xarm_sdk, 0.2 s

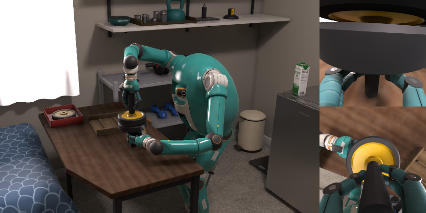R 499 126 235, -1 0 -100, 47 -88 0, 22, tips 0 -20 144, 12 20 145, -12 19 145. L 498 133 73, 11 -99 -9, -99 -11 1, 25, tips 0 22 145, 12 -21 147, -12 -21 146. Base. Camera 1175 1773 893, -43 -84 -35, -89 45 1
right.set_servo_cartesian([499.0, 126.1, 234.6, -179.7, 0.6, 28.2])
right.set_gripper_position(149)
right.move_thumb(0.0, -19.6, 143.9)
right.move_index(11.5, 20.1, 145.3)
right.move_middle(-11.5, 19.1, 145.2)
left.set_servo_cartesian([497.8, 132.8, 73.2, 172.3, -84.6, -76.0])
left.set_gripper_position(170)
left.move_thumb(0.0, 21.5, 144.7)
left.move_index(11.5, -20.8, 146.6)
left.move_middle(-11.5, -20.9, 146.1)
base.move(0.0, 0.0, 0.0)

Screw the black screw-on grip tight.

right.set_servo_cartesian([499.6, 125.7, 234.7, -180.1, 0.9, 0.2])
right.set_gripper_position(49)
right.move_thumb(0.0, 2.2, 133.9)
right.move_index(11.5, 2.8, 139.2)
right.move_middle(-11.5, 3.7, 139.9)
left.set_servo_cartesian([497.4, 133.4, 72.4, 173.5, -84.6, -77.1])
left.set_gripper_position(71)
left.move_thumb(0.0, -2.3, 134.6)
left.move_index(11.5, 0.3, 138.5)
left.move_middle(-11.5, -1.5, 138.9)
